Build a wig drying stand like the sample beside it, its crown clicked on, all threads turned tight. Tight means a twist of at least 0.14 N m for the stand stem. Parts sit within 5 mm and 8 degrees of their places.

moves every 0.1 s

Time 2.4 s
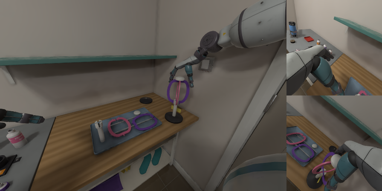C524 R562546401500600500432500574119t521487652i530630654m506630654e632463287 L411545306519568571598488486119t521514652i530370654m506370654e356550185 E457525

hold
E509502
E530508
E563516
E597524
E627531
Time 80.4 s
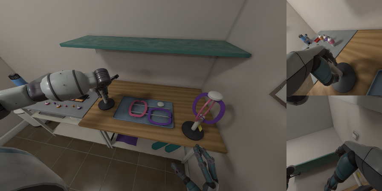C541 R546620281453492588552417520119t521486652i530630654m506630654e553637120 L424627392500600500580500440032t522468653i534416655m509416654e352567307 E524541

Lt500495500i500507500m500505500
L500500499t500492501i500510500m500509501
L500500499500501500500t500490501i500506500m500506501
Lt500497500i500501500m500505500
L500500499499502500500i500503499m500502499
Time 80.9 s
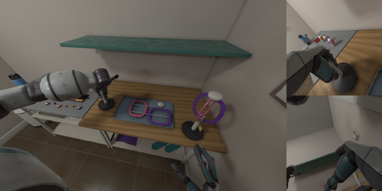C541 R546620281453492588552417520119t521486652i530630654m506630654e553637120 L424627391500600500579500439018t522461654i534422655m509424655e352566307 E524541

L500500499499506500500t501490497i499508498m500506498
L500500500500513500500t501481494i498513496m500510496
L500500500500529500500t502475492i497516495m499512495
L500500500500545499500t502479493i498513496m499509496
L499499499500554499500
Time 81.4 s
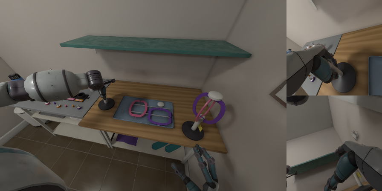C541 R546620281453492588552417520119t521486652i530630654m506630654e554637120 L424627392499600499543500410014t521460653i534424655m508426654e346556300 E524541

L499499499500555498500m500509496
L500499500500549498500t502481494m500508496
L500499500500542498500
L501499500500537498500t502483494i497512496
L501498500500533498500
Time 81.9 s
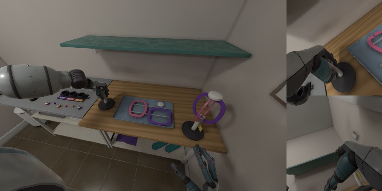C541 R546620281453492588552417520119t521486652i530630654m506630654e554637120 L424628392499600499467499405014t520459653i534424655m508426654e339536289 E524541

L501498501500530498500t503484495i497511496m500508497
L500498501500528499500t504483495
L500498501500527500500t504482494
L501498501500527500500t503481494i498512496
L501498501500528500500
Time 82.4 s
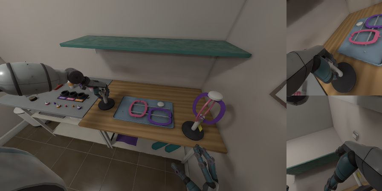C541 R546620281453492588552417520119t521486652i530630654m506630654e554637120 L424628392499600499427499432014t521460653i534424655m508427654e339536289 E524541

L501498501499529500500
L501498501499530499500
L501499500499535500500
L501499500499541500500
L502499500499547500500e521544529
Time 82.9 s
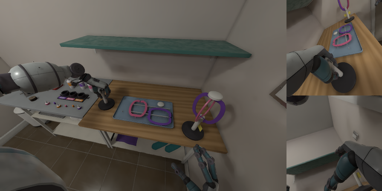C541 R546620281453492588552417521119t521486652i530630654m506630654e554637120 L424628392500600500401500487014t522460653i534424655m508427654e343549296 E524541

L502500500499551500500
L503500499499555501500
L503500498499556501500
L503500498498552502500e541530539
L502500498498544502500
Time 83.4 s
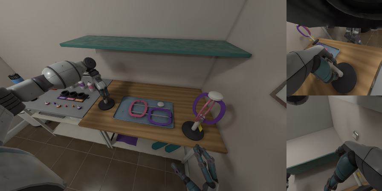C541 R546620281453492588552417520119t521486652i530630654m506630654e554637120 L425628392501600500429501570014t522461653i534425655m508427654e359569313 E524541

L502499498499530502500
L502499498499515502500t502481494m500505497
hold
hold
hold
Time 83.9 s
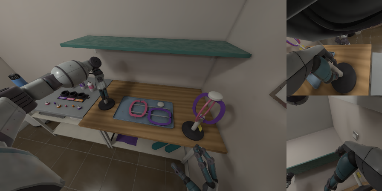C541 R546620282453492588552417521119t521486652i530630654m506630654e554637120 L425628392500600499444501583014t522461653i534425655m508427654e365572319 E524541

Lt501490497i499505498m500502499
L500500498500499501500t499500500i500501500m500500501
L500500498500498501500t500501500i500499500m500499500
L500500499500496501500
L500500499500491501500t500499500i500499500m500498500
L499500500500483500500t500499500i500498500m500498500
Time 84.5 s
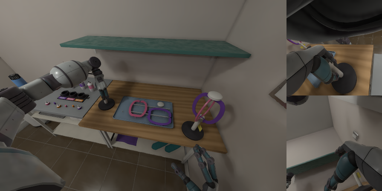C541 R546620282453492588552417520119t521486652i530630654m506630654e553637120 L425628392499600500439500579019t522464654i534424655m508426654e364572318 E524541

L498500500500467500500t500503499i500495500m500495500
L498500500500453500500t500506499i500493500m500491500
L497499500501446500500t500506499e459464461
L498498500501445499500t500503500
L498498500502446499500t500499501
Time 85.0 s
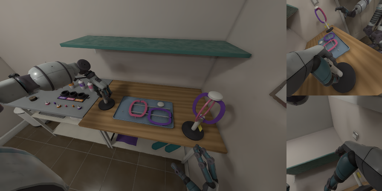C541 R546620282453492588552417521119t521486652i530630654m506630654e554637120 L425628392498600499403499525032t521470653i534417655m508417654e349560304 E524541

L499499500502449499500
L499499499502456499500m501499500
L499500499501463498500
L499500499501467499500
L500500499501469499500
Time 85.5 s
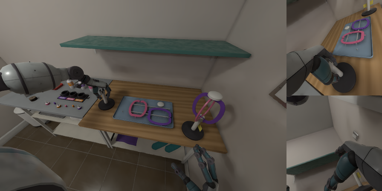C541 R546620282453492588552417520119t521486652i530630654m506630654e553637120 L424628392499600498417498445032t522468654i534416655m509416654e340541292 E524541

L501499499501470500500
L501500499501471500500
L501500499501472500500
L500500499501472500500
L500500499501470500500
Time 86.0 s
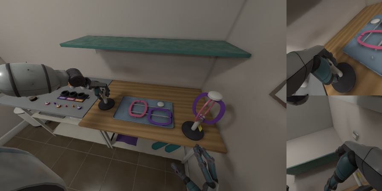C541 R546620282453492588552417520119t521486652i530630654m506630654e553637120 L424628392500600498455499411032t522468654i534416655m509416654e339535289 E524541

L500500499501469501500
L500500500501467501500
L501500500500460501500
L501501500500452501500
L501501500500447501500e519555528
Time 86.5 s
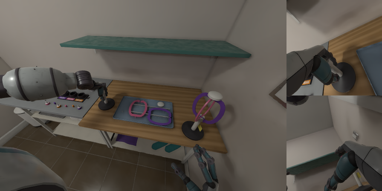C541 R546620282453492588552417520119t521486652i530630654m506630654e553637121 L424628392501600499519499402032t522468654i534416655m509416654e341545294 E524541

L501501500500446502500
L501500500500453502500e529552533
L501502499499462503500
L501500499499477503500
hold
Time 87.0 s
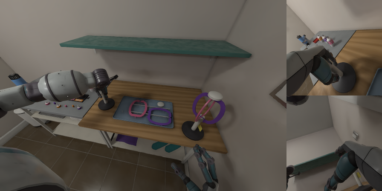C541 R546620281453492588552417521119t521486652i530630654m506630654e553637120 L424628391501600500579499439032t521468654i534416655m509416654e352566306 E524541

hold
hold
hold
L500500501500500500500
hold
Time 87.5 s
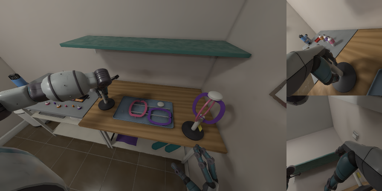C541 R546620282453492588552417520119t521486652i530630654m506630654e553637120 L424628391499600500580500440032t521468654i534416655m509416654e353568307 E524541

L500500500t500495500i500504500m500502501
Lt500494500i500506500m500504501
L500501500500501500500t500494500m500505500
L500501501t500494500i500506500m500506500
Lt500495500i499506500m500506500
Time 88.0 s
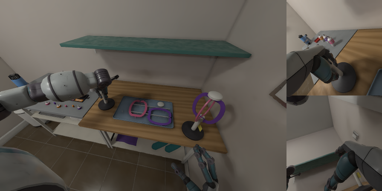C541 R546620282453492588552417520119t521486652i530630654m506630654e553637120 L424628391500600500580500440021t522463654i534421655m509420655e353567307 E524541

L501501501500501500500t500499500i499501500m500506500
L501501501500504500500t500500499m500506499
L500501500500508500500t501493498i499506499m500503499
L500501500500518500500t502481495i499512497m499507497
L500501500500535499500t502474492i498514496m499509496
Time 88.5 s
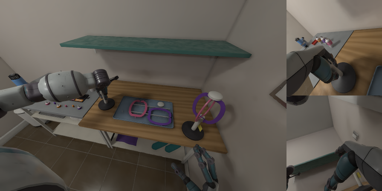C541 R546620281453492588552417520119t521486652i530630654m506630654e553637120 L424628392499600500571500430016t521461654i534424655m509425655e350564305 E524541

L500501500500550499500t502474491i498514495m499510495
L499500500500556499500t504472490i498514495m499511495
L499500501500553499500t504469489i497516494m499512494
L499500501500546498500t504469488i497517494m499513494
L499500501500540498500
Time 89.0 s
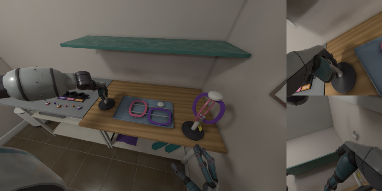C541 R546620282453492588552417520119t521486652i530630654m506630654e554637121 L424628392498600499493499400014t521460653i534425655m508426654e340541292 E524541

L500500501500536498500
L500500502500532499500
L500500502500528499500
L500500502500527499500
L500500503500527499500
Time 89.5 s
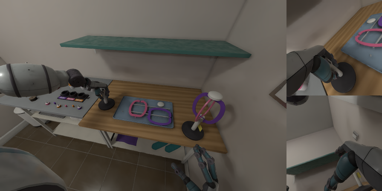C541 R546620282453492588552417520119t521486652i530630654m506630654e554637121 L424629392499600500441499419013t521459653i534425655m508426654e339535289 E524541

L500500503500527499500
L500500503500527500500
L500501503500527500500
L501501503499530500500t502470489m500511495
L501501503499535500500
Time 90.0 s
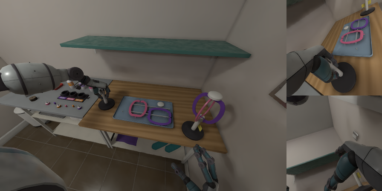C541 R546620282453492588552417520119t521486652i530630654m506630654e553637121 L424629392499600501410500456013t522460653i535425655m508427654e340543293 E524541

L501501502499541500500
L501502502499546500500e522546529
L502502502499552500500
L503502501499555501500t501471489i496516494m500510495
L503502500498556501500e543541543
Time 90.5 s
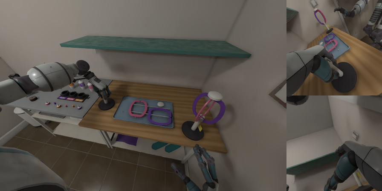C541 R546620282453492588552417520119t521486652i530630654m506630654e554637121 L424628393501600502407501536013t525459653i534424655m508428654e352564307 E524541

L503502499498551502500t497471489m500508496
L502502499499543502500t496470488i497519493
L501502498499528502500t492470489i498521493
hold
L501501498499504501500t487471488i497521492m501504498
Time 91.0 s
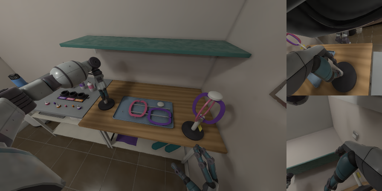C541 R546620281453492588552417520119t521486652i530630654m506630654e553637120 L425628393501600501443500582010t532458653i535423656m508432652e364573318 E524541

hold
Lt485473489m501503498
hold
Lt483474489i496520493m501502499
Lt494483495i497513496
Lt497496499i499503499m500501500
Lt500501500i500499500m500499500
L500502498
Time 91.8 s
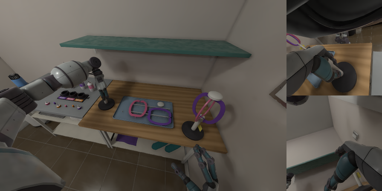C541 R546620281453492588552417520119t521486652i530630654m506630654e553637120 L425628393501600501444500583013t532460654i535421656m508432652e365573319 E524541

L499501498499500501500t499500500i500499500m500498500
L499501498499498501500i500499500m500497501
L499500498499496500500t499502500i500496500m500494501
L499500499499489500500t495506499i500494499m501486501
L499499499500480500500t491511499i499493499m501482501
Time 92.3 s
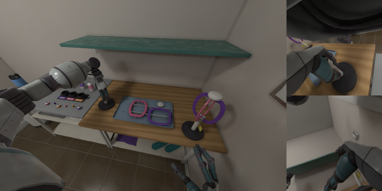C541 R546620281453492588552417520119t521486652i530630654m506630654e553637120 L425629393501600500435501576025t529465653i535417655m508422653e364573318 E524541

L498499500500468501500t490513499i499492499m501483501
L498498499500459500500t494509500i499493500e469477473
L498498500500455499500m500496501
L498497500501454499500
L499498500501454499500
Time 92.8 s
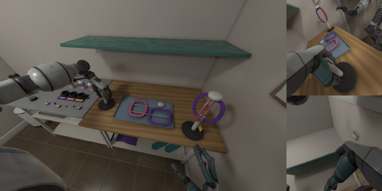C541 R546620282453492588552417520119t521486652i530630654m506630654e554637120 L424628393499600500401499515047t521476653i534409655m509409654e350562305 E524541

L499497499501456499500
L500498499501462499500
L500496499501471499500
L500489499501484499500
L500480500
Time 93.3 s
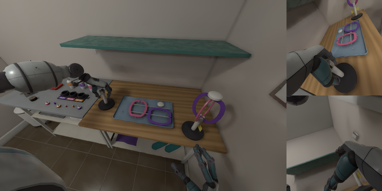C541 R546620282453492588552417520119t521486652i530630654m506630654e553637121 L424626393499600500406499466047t521476653i534409655m509409654e341545294 E524541

L501472500
L502469500
L501467500
L501467500
L501468500
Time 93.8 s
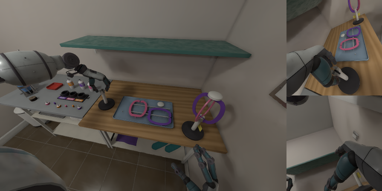C541 R546620282453492588552417520119t521486652i530630654m506630654e553637120 L425609393500600501406500466047t521476653i534409655m509409654e340540292 E524541

L503472500500500499500
L509479499501499499500
L518487498502497498500
L531497497504494497500
L542505496506491497500
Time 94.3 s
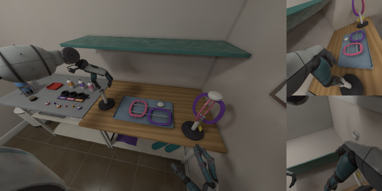C541 R546620282453492588552417520119t521486652i530630654m506630654e553637120 L434602392502600505408504460047t521476653i534409655m509409654e340539292 E524541

L550512495508490497500
L554515494509489496500
L556517493509489495500
L556518491509489495500
L556518491509488495500e514533518
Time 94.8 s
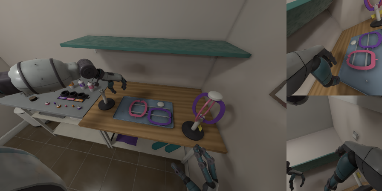C541 R546620282453492588552417520119t521486652i530630654m506630654e553637120 L461609389506598520419516444047t521476653i534409655m509409654e343550297 E524541

L556516490508487495500
L557514488507485493500
L556514486506484492500
L554512485506484491500
L553510485504484492500
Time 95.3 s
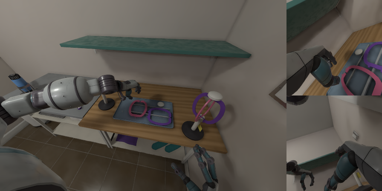C541 R546620282453492588552417520119t521486652i530630654m506630654e553637120 L488615384511594532439532427047t521476653i534409655m509409654e355574307 E524541

L555510485501483494500e553569523
L557510487498483497500
L558511490495484499500
L558512491492484500500
L557513491490484501500e586542526
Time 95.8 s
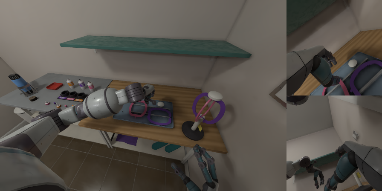C541 R546620282453492588552417520119t521486652i530630654m506630654e553637120 L516620378508596526464527411047t521476653i534409655m509409654e387606319 E524541

L555514491489485502500e583532522
L549518493490487502500e571524515
L539521494492490501500
L523522496496493500500
L511517498498497500500
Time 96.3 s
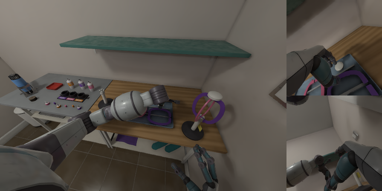C541 R546620282453492588552417520119t521486652i530630654m506630654e553637120 L534630374503599514481514403047t521476653i534409655m509409654e418618324 E524541

L503510499
L501503500500500500500
L500501500
hold
hold
L499507499t500498500i500502500m500501500
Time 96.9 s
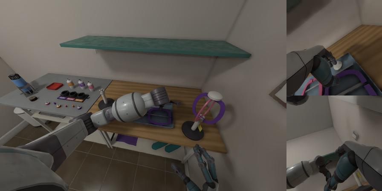C541 R546620282453492588552417520119t521486652i530630654m506630654e553637120 L535631374503599513481514403047t521476653i534409655m509409654e419619324 E524541

L499514498t500495500i500505500m500504500
L499520498t500491500i500508500m500508500
L499520498t500489500i500510500m500510500e495504495
L500519499t500489500i500511500m500511500
L500516500t500490500i500511500m500511500
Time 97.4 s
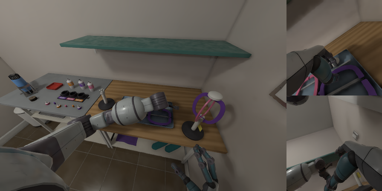C541 R546620282453492588552417521119t521486652i530630654m506630654e553637120 L535640373503599514481514403024t522464653i534420655m509420655e417622321 E524541

L500509500t500492500i500506500m500505500
Lt500497500i500505500m500505500
Lt500498499i500504499m500502499
Lt501491496i499508497m500506497
Lt501484494i498510496m500508496
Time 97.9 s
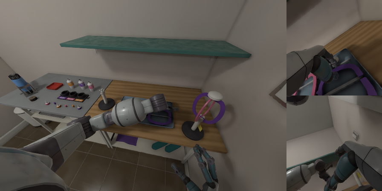C541 R546620282453492588552417520119t521486652i530630654m506630654e553637120 L535642374503599514481514403013t522460653i534426655m509426654e417622320 E524541

Lt501485495i498508497m500506497
Lt502483495i498509497m499507497
L500501500t502482495i498510497m499508497
L500493500t502481494m499509496
L500485500i499511496
L500478500
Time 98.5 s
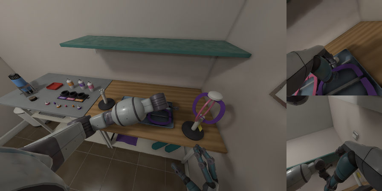C541 R546620281453492588552417520119t521486652i530630654m506630654e553637120 L535639373503599514481514403012t522459653i533427655m509427654e417622321 E524541

L500479500
L500486500t502483495i498509497m500508497
hold
hold
hold
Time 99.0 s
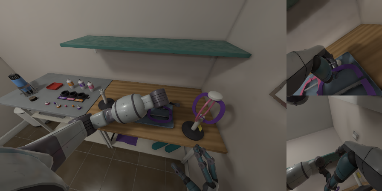C541 R546620282453492588552417520119t521486652i530630654m506630654e553637120 L535633373503599514481514403012t522459653i533427654m509427654e419620322 E524541

hold
L497492501499500499500
L492485503499501497500t502484495i499508497m499507497e489492503
L480479506498503493500e471488499
L468480509497505489500e453487492
L457482512495506486500e437486483
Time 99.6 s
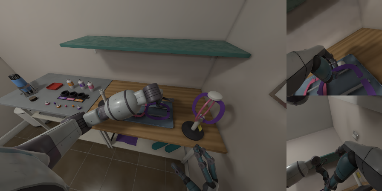C541 R546620282453492588552417521119t521486652i530630654m506630654e553637120 L528627375511599511478513403012t522459653i534427654m509427654e408617322 E524541

L452485514494507483500e430482476
L450487515494507482500e427477472
L450489515494507482500e430472470
L451488515493507482500
L452485515493507482500
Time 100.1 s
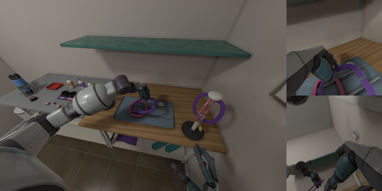C541 R546620282453492588552417521119t521486652i530630654m506630654e554637120 L506620382540592498470511405012t522459653i534427654m509427654e375605309 E524541

L453484516492506482500
L454481516492506483500
L455478516491505483500
L455475516491505483500
L456474517490504482500e483487484
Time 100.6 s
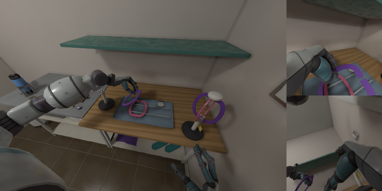C541 R546620282453492588552417521119t521486652i530630654m506630654e554637120 L484609388563575480462507408012t522459653i534427654m509427654e354586299 E524541

L458473517490504483500e492503486
L459475516490504483500
L459476515490505483500
L458478515490505484500
L458479515489505484500
